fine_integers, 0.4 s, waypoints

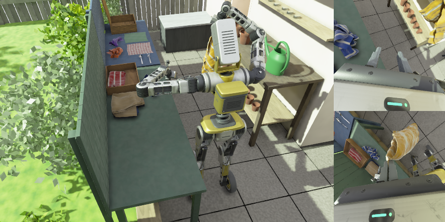R 446 -59 1375, 26 23 -94, -52 -79 -33, 2. L 425 249 1058, 54 -45 -71, -59 -80 6, 45. Base. Camera -1128 595 2112, 74 -13 -66, -20 -98 -3
44597,-5895,137462,-27056,8300,-2585,185,42471,24941,105758,25372,-7994,10165,4507,0,0,0

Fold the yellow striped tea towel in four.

44628,-5887,137445,-27052,8324,-2584,2,42474,24943,105753,25370,-7994,10165,4507,10,-1,480
